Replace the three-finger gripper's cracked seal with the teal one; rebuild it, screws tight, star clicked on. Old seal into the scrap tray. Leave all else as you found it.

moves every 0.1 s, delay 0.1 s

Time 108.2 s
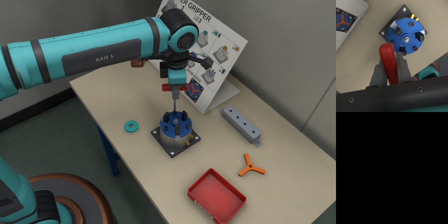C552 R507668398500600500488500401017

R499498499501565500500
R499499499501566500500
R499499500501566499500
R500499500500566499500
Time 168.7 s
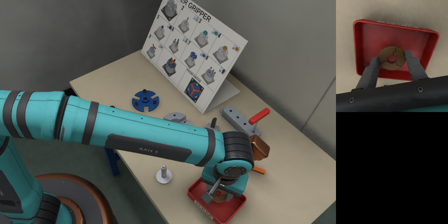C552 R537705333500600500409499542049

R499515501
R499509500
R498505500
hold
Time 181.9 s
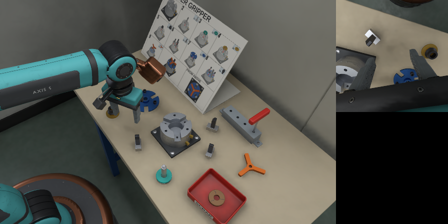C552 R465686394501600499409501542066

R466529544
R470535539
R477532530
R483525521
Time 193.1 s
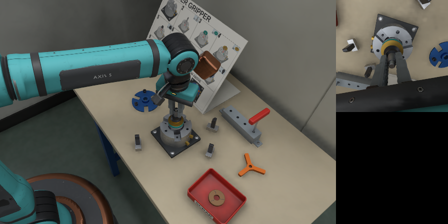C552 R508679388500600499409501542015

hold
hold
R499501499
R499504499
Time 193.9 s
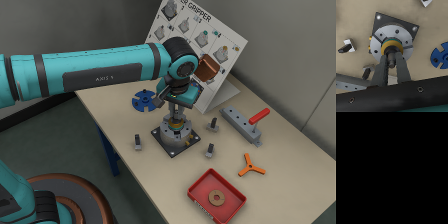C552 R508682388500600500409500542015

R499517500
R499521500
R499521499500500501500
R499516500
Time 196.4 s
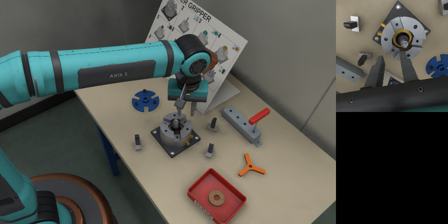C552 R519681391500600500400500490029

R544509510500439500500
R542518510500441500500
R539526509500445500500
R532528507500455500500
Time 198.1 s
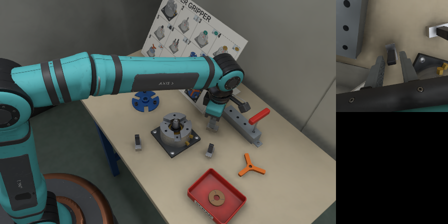C552 R540702395500600500458500409029

R499503500
hold
R499499500500500500471
hold
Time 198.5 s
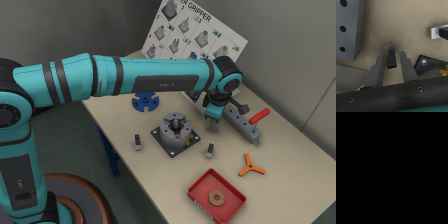C552 R540703396500600500458500409026

hold
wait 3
R499495499
R499489499
R496478499
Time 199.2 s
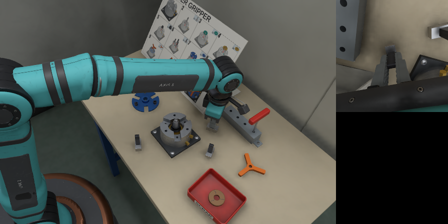C552 R540703395500600500458499409014

R492468499501500499500
R484458499
R476453498502500499500
R467452497503500499500
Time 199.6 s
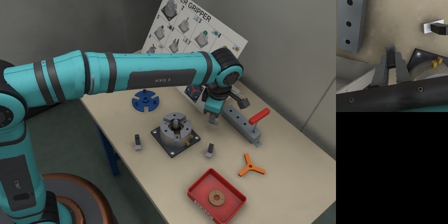C552 R537692395500600501458501409014

R460453495503500499500
R454459495504500498500
R450467495504500498500
R449478495504500498500
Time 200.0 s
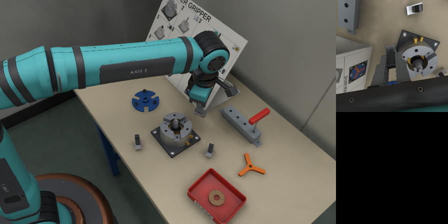C552 R523677394502600505459505409014

R451486495504500499500
R456493495503500499500
R462497495503500499500
R470500496
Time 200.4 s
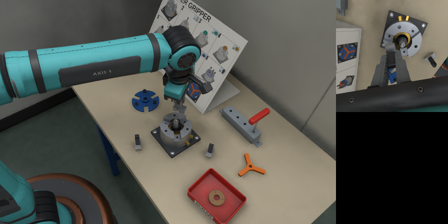C552 R507673392504599509459510409014

R478504497502500500500
R487510499
R494517499
R497522500
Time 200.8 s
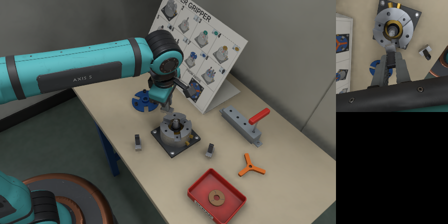C552 R500675391505599511459512410014

R499524500
R499520500
R499513499
R499506499
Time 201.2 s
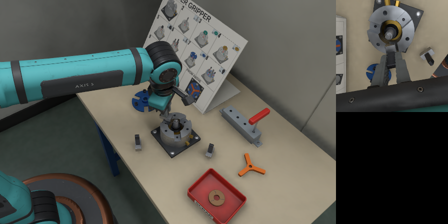C552 R500683391504599511459512410014

hold
hold
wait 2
R499500499
R499502499
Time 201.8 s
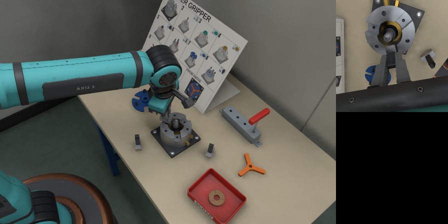C552 R500684391504599511459512410014

R499503499
R499502499
R499501499
R499500498
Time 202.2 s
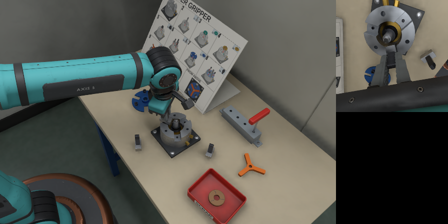C552 R499686391504599511459512410014

R499499499497500501500
R500499500494500502500
R500501502492500503500
R500502502492500504500
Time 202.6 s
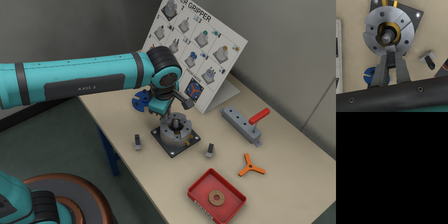C552 R500686391503600507459507409014

R500504502494500503500
R500505501
R499506500
R499505500
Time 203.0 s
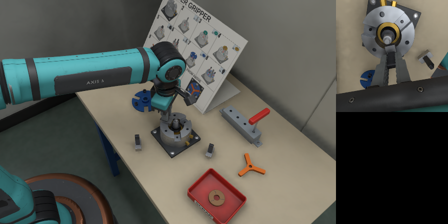C552 R500688391500600500458500409014

R499505500
R499504500
hold
R499500500
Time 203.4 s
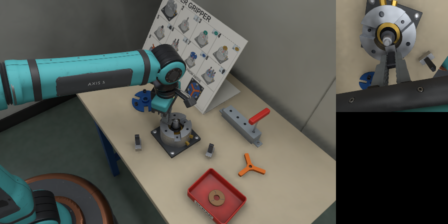C552 R500690392500600500458500409014

hold
hold
R500500499500500500516
hold
hold
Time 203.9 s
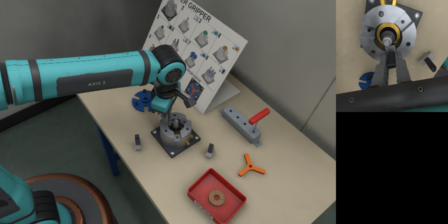C552 R500691391500600500458500409030

R499499500
R499495500
R499489500
R499479500
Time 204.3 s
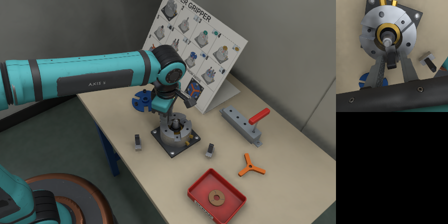C552 R500689392500600500458500409030

R499469500
R496465498500503500500
R491471495500510500500
R483482490500521500500
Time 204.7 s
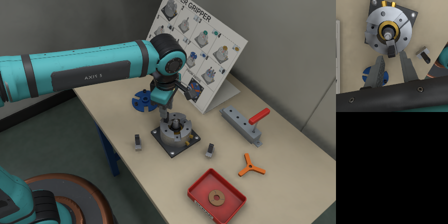C552 R499679391500600500455500411030

R472493485500535500500
R462504479500547500500
R454515475500555500500
R455526475500555500500
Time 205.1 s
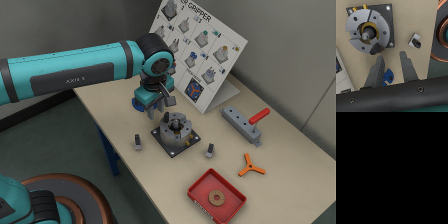C552 R488680385500600500417500444030

R461534479500547500500
R473535486500534500500
R484528492500520500500
R492517496
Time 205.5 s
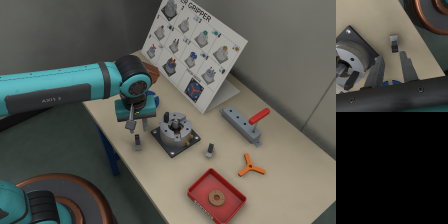C552 R477691379500600500401500487030

R496507498500503499500
hold
hold
hold
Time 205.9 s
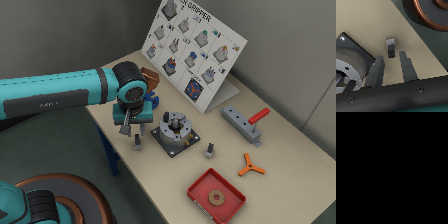C552 R476693378500600500400500490030

R500504499
R500509499
R500518499
R499523500
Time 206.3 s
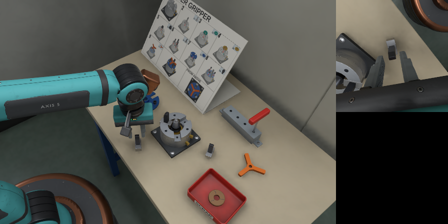C552 R476696378500600500400500490030

R499522500
R499517500
R499509499
hold
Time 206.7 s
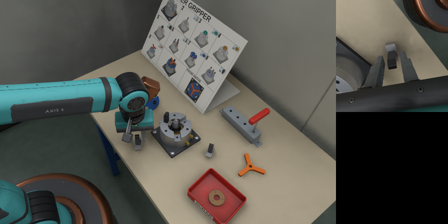C552 R476703378500600500401500490030

hold
hold
R500499500500500500470
hold
hold
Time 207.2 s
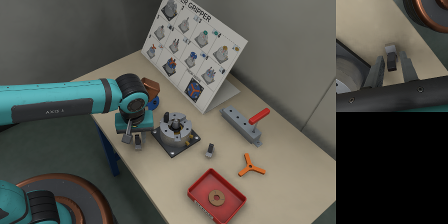C552 R476703378500600500401500490019

hold
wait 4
R499494500
R500488500
R503476500
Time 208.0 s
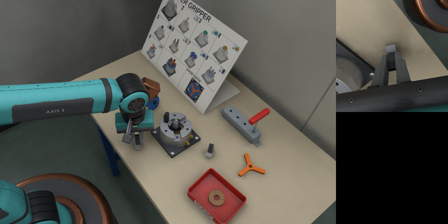C552 R476702378500600500401500490014

R508466500500500501500
R516456500500500502500
R525452500500500503500
R535453500499500504500
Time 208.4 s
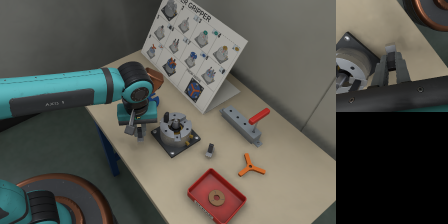C552 R481689379498600500401498490014

R543457501499500505500
R548467501499500505500
R549477501499500505500
R544487501499500505500
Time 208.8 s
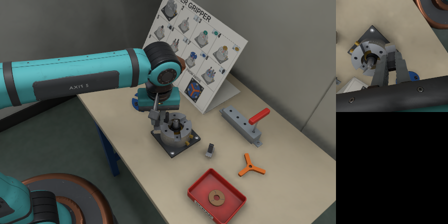C552 R497676379492600499401492490014

R537495501500500504500
R526502500
R517508500500500501500
R508516500
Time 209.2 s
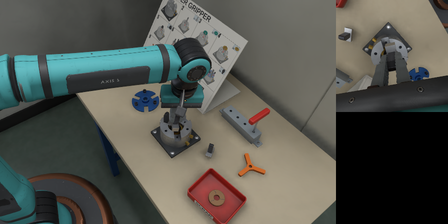C552 R508677379488599499401488490014

R503521500
R500520500
R499514500
R499506500
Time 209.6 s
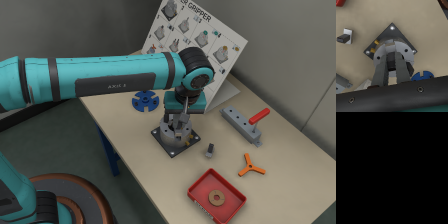C552 R509684379488599499401488490014

hold
hold
hold
R499500500
R499501499
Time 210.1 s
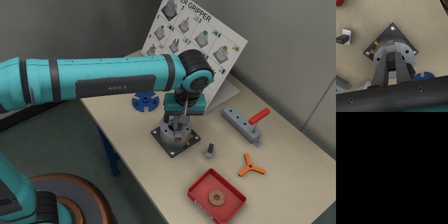C552 R509684379488599499401488490014

R499503499
R499503499
hold
R501500500
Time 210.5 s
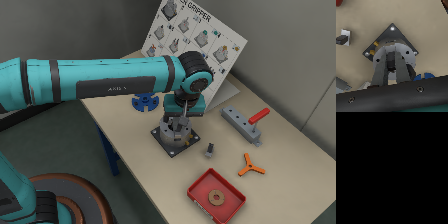C552 R509686379488599499401488490014

R500499500500500498500
R499499500500500495500
R497500500501500492500
R497501499501500491500
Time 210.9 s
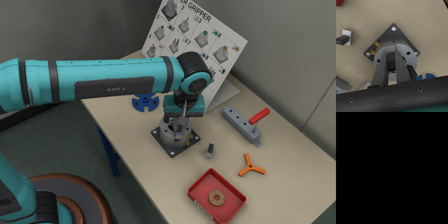C552 R509686379493600499401493490014

R497503499501500492500
R497504499
R498505500
R499506500500500499500
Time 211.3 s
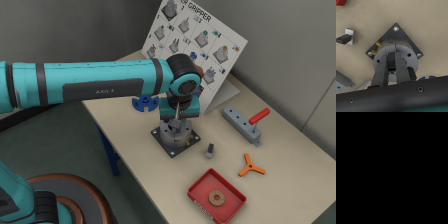C552 R508688379500600500401500490014

R499506500
R499505500
hold
hold
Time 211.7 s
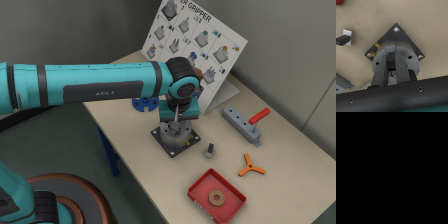C552 R508690379500600500401500490014

R499499499
hold
hold
R499500500500500500516
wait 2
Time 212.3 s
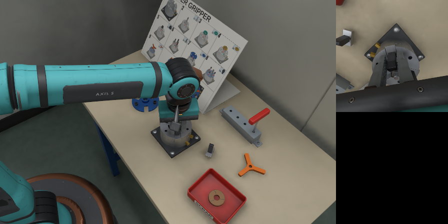C552 R508691379500600500401500490030

hold
R499496500
R499489500
R499479499
R499467499
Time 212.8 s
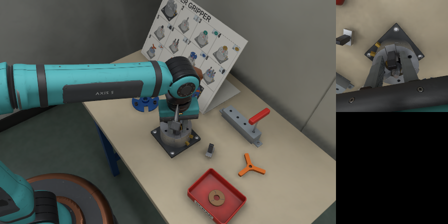C552 R508688379500600500401500490030

R502465498500502500500
R508471497500505500500
R518484494500511500500
R532494490500518500500
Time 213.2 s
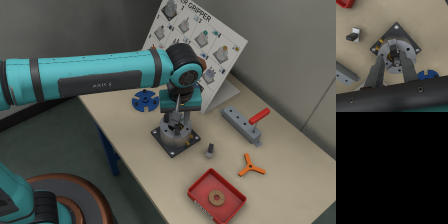C552 R511678378500600500400500495030

R542504486500524500500
R550515484500527500500
R548525484500527500500
R541534486500523500500
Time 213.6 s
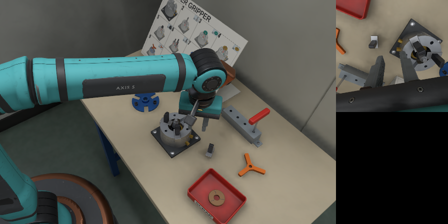C552 R527682373499600500403499526030

R529535490500517499500
R516529494
R507518498499504499500
hold
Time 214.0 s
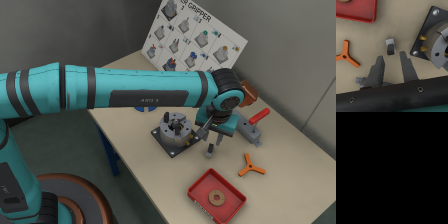C552 R535693371500600500409500540030

R500502500
R499500500
hold
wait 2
R499503500500501500500
